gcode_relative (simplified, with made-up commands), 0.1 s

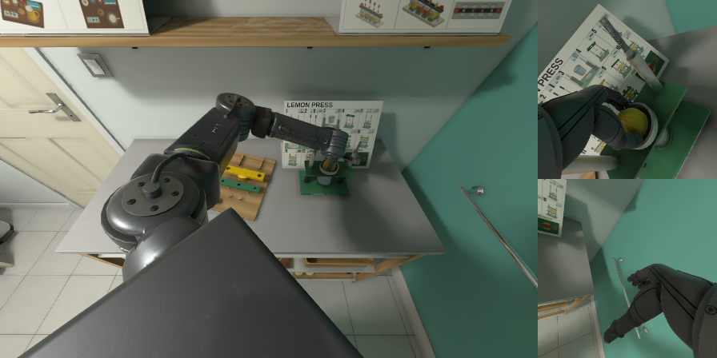R 520 -230 406, 0 0 -100, 100 0 0, 81, tips 13 -10 103, 18 89 104, 3 90 105, -11 90 102, -24 88 86. L 608 253 136, 0 0 -100, -92 -40 0, 41, tips 13 -13 104, 20 -66 106, 6 -66 105, -8 -35 48, -18 -34 44. Base. Head 48 52. Camera 104 56 662, 41 46 -79, 74 -67 0

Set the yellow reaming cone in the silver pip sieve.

T2 G91 G1 X0.0 Y0.0 Z0.5 A0.0 B0.0 C0.0 S40.4
T2 M100 (thumb) 0.0 2.5 0.0
T2 M100 (index) 0.0 -1.5 0.0
T2 M100 (middle) 0.0 -1.6 0.0
